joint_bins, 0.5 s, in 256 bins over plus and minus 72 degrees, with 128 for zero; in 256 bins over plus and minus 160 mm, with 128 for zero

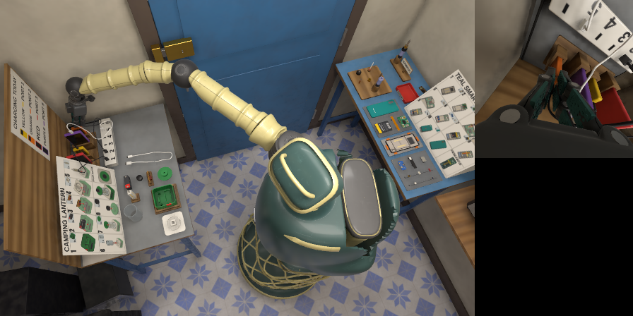R joints 102 42 60 50 123 59 149, 1029 -491 965, 35 21 -91, -52 86 0, 8. Torso joints 634. Base. Camera 252 319 2322, 1 -41 -91, -100 1 -1

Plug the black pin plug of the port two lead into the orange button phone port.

127 128 128 127 128 128 128 0 128 128 128 128
